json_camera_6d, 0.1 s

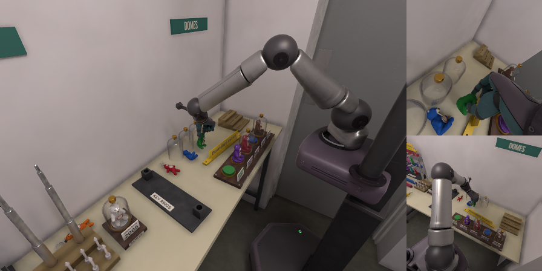R -7 -5 992, -10 80 59, 48 -47 73, 11, tips 15 28 124, 15 65 126, 7 43 73, -10 40 65, -21 39 58. Base. Camera 1499, 0 -84 -54
{"arm": {"position": [-0.007, -0.005, 0.992], "rotation": [-0.869, -0.358, 0.341, 0.484, -0.475, 0.735], "gripper": 0.011, "thumb": [0.015, 0.028, 0.124], "index": [0.015, 0.065, 0.126], "middle": [0.007, 0.043, 0.073], "ring": [-0.010, 0.040, 0.065], "little": [-0.021, 0.039, 0.058]}, "base": [0.000, 0.000, 0.000]}

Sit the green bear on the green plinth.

{"arm": {"position": [0.021, -0.019, 0.952], "rotation": [-0.861, -0.349, 0.370, 0.506, -0.505, 0.699], "gripper": 0.009, "thumb": [0.015, 0.030, 0.124], "index": [0.015, 0.064, 0.126], "middle": [0.006, 0.043, 0.073], "ring": [-0.010, 0.040, 0.064], "little": [-0.021, 0.039, 0.059]}, "base": [0.000, 0.000, 0.000]}
